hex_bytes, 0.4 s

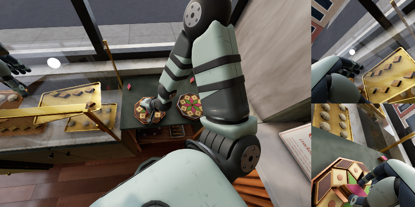R -47 564 300, 0 100 2, -74 -1 67, 10, tips 13 23 104, 13 55 105, 5 36 58, -8 35 51. L -352 223 210, 0 100 0, 50 0 -87, 81, tips 13 10 103, 18 -89 104, 3 -89 105, -11 -90 102. Base. Head -30 58. Camera 615, 0 85 53, 100 0 0

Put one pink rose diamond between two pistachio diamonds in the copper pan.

8048018318167ED7E4FFF800800800800800800800800800800800800800800800800800800000800800800800800800800800800800800800800800800800800
